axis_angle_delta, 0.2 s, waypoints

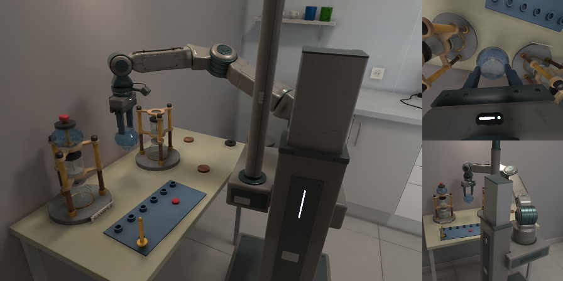R -48 618 213, 0 0 -100, -99 -13 0, 55. Base. Camera -848 70 622, 86 25 -44, 30 -95 4

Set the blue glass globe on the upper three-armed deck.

position: 2.8 0.4 4.6; rotation: 0.04 -0.78 -0.63 0.1; gripper: 4.5
base: 0.0 0.0 0.0
